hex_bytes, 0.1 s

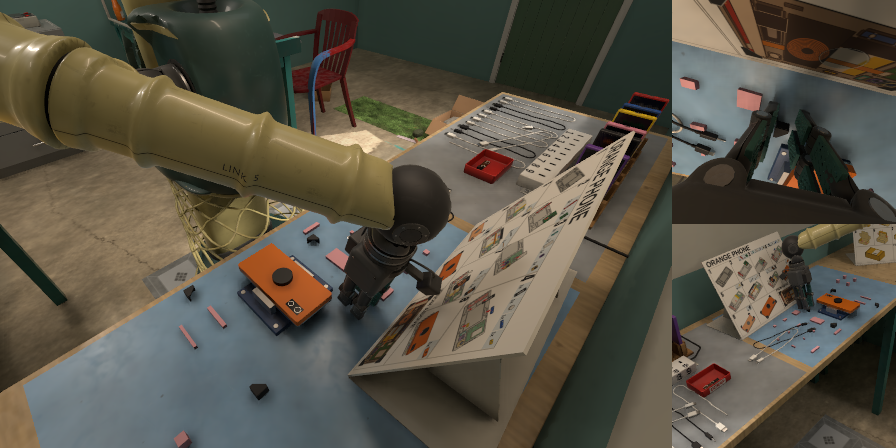R 34 452 327, -18 97 18, -71 0 -70, 24. Base. Camera 480, -1 67 74, 100 1 0

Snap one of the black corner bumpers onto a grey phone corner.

800800800800800800EAB800800800
